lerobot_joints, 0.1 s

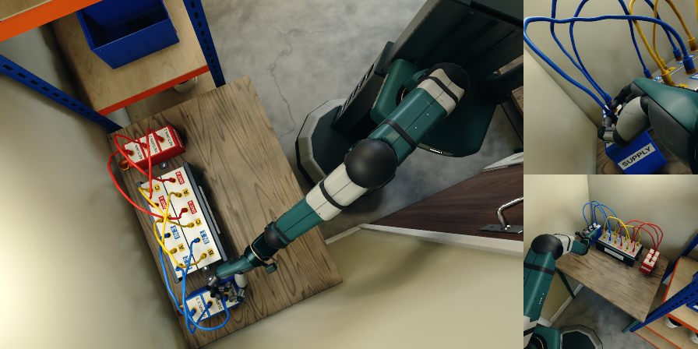R joints 23 60 85 -47 80, 791 -269 127, 94 25 -22, 26 -96 4, 10, tips 18 29 107, 18 65 108, 7 43 69. Torso joints 657. Base. Camera 522 -269 1032, -11 -6 -99, -42 91 -1
{"j1.pos": 22.9, "j2.pos": 60.4, "j3.pos": 84.9, "j4.pos": -46.6, "j5.pos": 80.2, "grip.pos": 11, "thumb_x.pos": 17.9, "thumb_y.pos": 28.8, "thumb_z.pos": 106.8, "index_x.pos": 17.6, "index_y.pos": 64.9, "index_z.pos": 107.5, "middle_x.pos": 6.7, "middle_y.pos": 43.2, "middle_z.pos": 69.3, "t1.pos": 656.9, "forward.pos": 0.0, "left.pos": 0.0, "turn_left.pos": 0.0}

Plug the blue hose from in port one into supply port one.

{"j1.pos": 22.9, "j2.pos": 58.8, "j3.pos": 85.4, "j4.pos": -44.1, "j5.pos": 79.5, "grip.pos": 9, "thumb_x.pos": 18.0, "thumb_y.pos": 29.8, "thumb_z.pos": 105.9, "index_x.pos": 17.5, "index_y.pos": 64.4, "index_z.pos": 107.6, "middle_x.pos": 5.7, "middle_y.pos": 43.8, "middle_z.pos": 73.6, "t1.pos": 656.9, "forward.pos": 0.1, "left.pos": 0.0, "turn_left.pos": 0.0}
